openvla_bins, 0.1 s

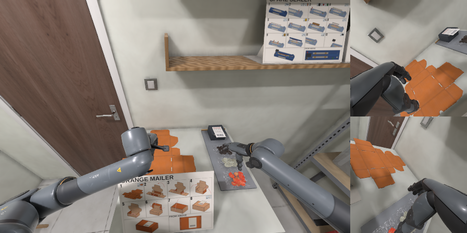R 297 228 645, 0 79 62, -48 -54 69, 96, tips 17 -13 122, 29 106 123, 6 107 125, -18 107 121. L -103 163 559, -2 80 61, 1 61 -80, 55, tips 17 -12 124, 27 -82 125, 6 -84 125, -16 -84 121. Base. Head 8 38. Camera 1586, 0 -79 -62

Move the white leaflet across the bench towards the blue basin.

128 128 128 128 128 128 255 128 128 128 128 128 128 128 128 128 128 128 128 140 139 122 120 126 126 152 128 128 128 128 128 128 128 128 128 128 128 128 128 128 128 128 128
